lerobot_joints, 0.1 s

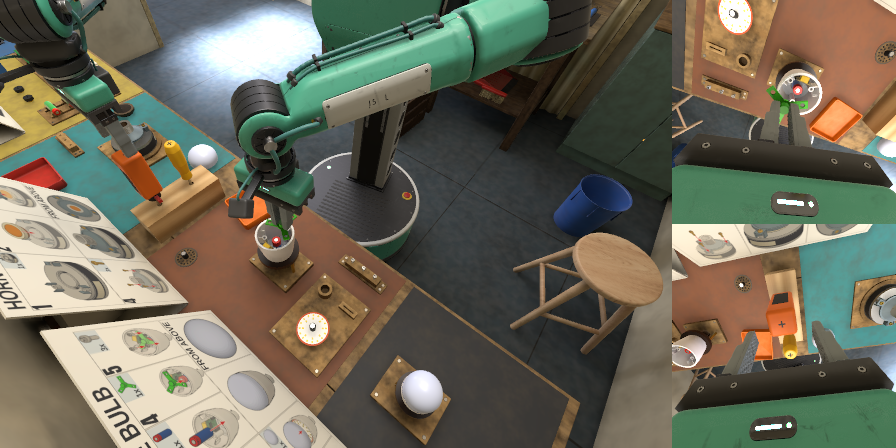R joints 99 34 -87 71 -85 99 -129, 717 -256 257, 0 1 -100, -25 -97 -1, 70. L joints 111 14 -118 70 117 -77 46, 703 71 197, 1 0 -100, -4 -100 0, 11. Torso joints 595. Base. Camera 958 278 657, -52 -21 -83, -43 90 3
{"right_j1.pos": 98.8, "right_j2.pos": 34.4, "right_j3.pos": -87.4, "right_j4.pos": 70.6, "right_j5.pos": -85.4, "right_j6.pos": 99.3, "right_j7.pos": -128.9, "right_grip.pos": 64, "left_j1.pos": 110.8, "left_j2.pos": 13.9, "left_j3.pos": -117.9, "left_j4.pos": 70.2, "left_j5.pos": 116.6, "left_j6.pos": -76.7, "left_j7.pos": 46.0, "left_grip.pos": 10, "t1.pos": 594.8, "forward.pos": 0.0, "left.pos": 0.0, "turn_left.pos": 0.0}

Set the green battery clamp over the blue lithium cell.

{"right_j1.pos": 98.9, "right_j2.pos": 34.3, "right_j3.pos": -87.4, "right_j4.pos": 70.6, "right_j5.pos": -85.4, "right_j6.pos": 99.3, "right_j7.pos": -128.9, "right_grip.pos": 64, "left_j1.pos": 110.7, "left_j2.pos": 11.3, "left_j3.pos": -117.3, "left_j4.pos": 68.9, "left_j5.pos": 117.3, "left_j6.pos": -76.9, "left_j7.pos": 48.3, "left_grip.pos": 0, "t1.pos": 593.9, "forward.pos": 0.1, "left.pos": -0.1, "turn_left.pos": 0.0}
